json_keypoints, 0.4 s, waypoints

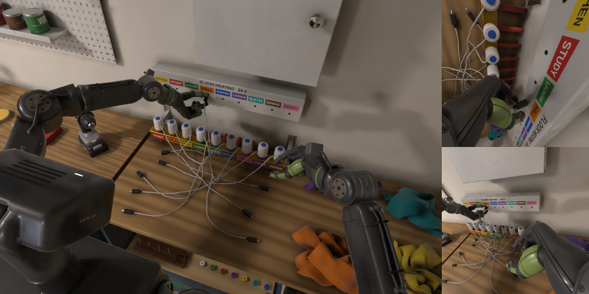R 438 -280 310, 1 72 -69, 100 0 1, 15, tips 15 26 124, 15 68 126, 6 43 75, -10 40 66, -22 39 60. L 716 25 247, 70 -71 -6, 0 -9 100, 12, tips 16 -28 125, 15 -66 125, 6 -44 74, -10 -42 63, -22 -39 59. Base. Camera -60 -299 875, 66 22 -72, 33 -94 1
{"right": {"points": [437.3, -366.9, 392.8, 420.7, -280.5, 309.4, 456.0, -280.4, 309.9], "thumb": [15.0, 25.6, 124.0], "index": [14.9, 68.3, 125.7], "middle": [6.3, 43.4, 74.6], "ring": [-9.7, 40.1, 66.3], "little": [-21.5, 39.3, 59.9]}, "left": {"points": [631.5, 110.5, 254.9, 715.8, 24.0, 263.2, 715.7, 26.8, 231.3], "thumb": [16.1, -27.6, 124.8], "index": [15.1, -65.8, 124.8], "middle": [6.5, -43.6, 73.9], "ring": [-10.1, -41.7, 63.3], "little": [-21.6, -39.4, 58.7]}, "base": [0.0, 0.0, 0.000]}

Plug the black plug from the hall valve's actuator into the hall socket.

{"right": {"points": [436.6, -365.9, 394.3, 419.8, -280.3, 310.0, 455.1, -280.0, 310.6], "thumb": [15.2, 25.4, 124.0], "index": [15.4, 68.0, 124.9], "middle": [5.9, 43.3, 74.7], "ring": [-9.8, 40.2, 65.4], "little": [-21.4, 39.3, 60.0]}, "left": {"points": [619.5, 115.8, 254.6, 703.8, 29.4, 262.0, 703.5, 32.1, 231.0], "thumb": [15.4, -28.7, 125.1], "index": [15.2, -65.0, 125.1], "middle": [5.7, -43.8, 73.7], "ring": [-10.1, -40.7, 64.9], "little": [-21.3, -39.4, 59.1]}, "base": [-0.4, -0.4, 0.000]}
